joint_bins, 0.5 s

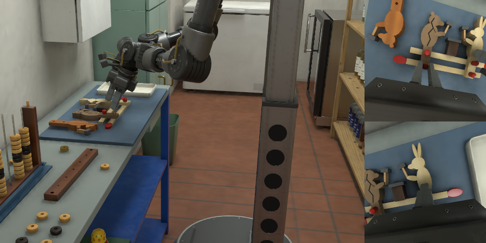R joints 16 -1 -39 72 11 -67 28, 526 -63 48, 38 1 -92, 2 -100 0, 0. L joints 11 10 -49 91 10 -76 41, 455 86 70, 38 1 -93, 2 -100 0, 15. Torso joints 945. Base. Camera -49 1615 606, 16 -92 -35, -98 -17 1

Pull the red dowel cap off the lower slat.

128 128 128 128 128 128 128 0 127 132 122 135 132 124 130 1 128 128 128 128
